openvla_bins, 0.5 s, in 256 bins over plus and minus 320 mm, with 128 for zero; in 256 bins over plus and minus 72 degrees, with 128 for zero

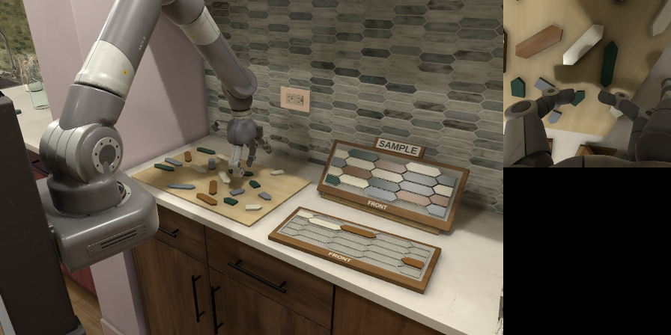R -19 5 1320, 6 88 47, 40 -45 80, 37, tips 0 -32 158, 30 124 157, 0 28 160, -30 125 157. Base. Camera 620, -3 -90 -43

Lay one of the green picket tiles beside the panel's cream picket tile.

121 127 149 128 127 128 62 128 128 128 128 128 128 128 128 128 128 128 128 128 128 128
